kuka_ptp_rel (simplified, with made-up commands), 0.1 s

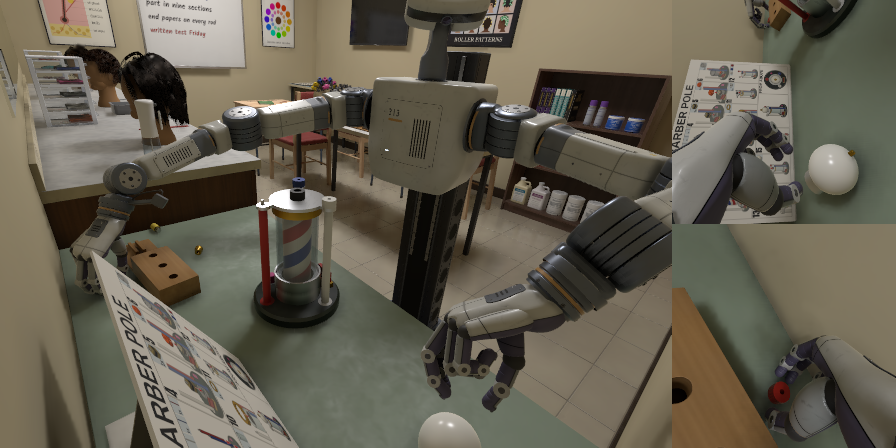R joints 81 27 -99 32 114 -42 -29, 778 -300 15, 0 0 -100, 91 42 0, 37, tips 15 20 124, 24 73 125, 6 73 125, -10 40 66, -21 39 60. L joints 78 68 -76 84 108 -56 -70, 618 392 135, 36 13 -92, -33 94 1, 33, tips 15 -23 124, 23 -71 125, 6 -71 125, -10 -40 66, -21 -39 59. Torso joints 575. Base. Camera 932 446 470, -69 -58 -44, -66 75 5

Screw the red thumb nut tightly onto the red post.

R: GRIP(31.4)
R: SET_thumb({thumb_x -0.1, thumb_y 5.0, thumb_z 0.0})
R: SET_index({index_x 0.0, index_y -5.2, index_z 0.0})
R: SET_middle({middle_x 0.0, middle_y -5.2, middle_z -0.1})
L: GRIP(33.6)
